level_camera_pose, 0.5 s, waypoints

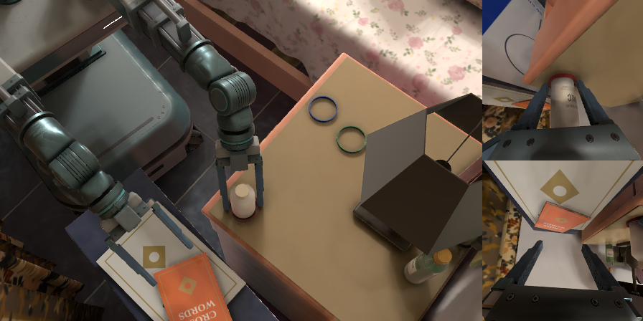R -160 939 178, 62 53 -58, 69 0 73, 80. L -27 1002 310, 6 80 -60, 100 0 10, 58. Camera 1019, -3 93 37, 100 3 0
R460735294562553442569500573080 L493751327506580440600500510058

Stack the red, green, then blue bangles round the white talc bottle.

L493750328506579439600500510080
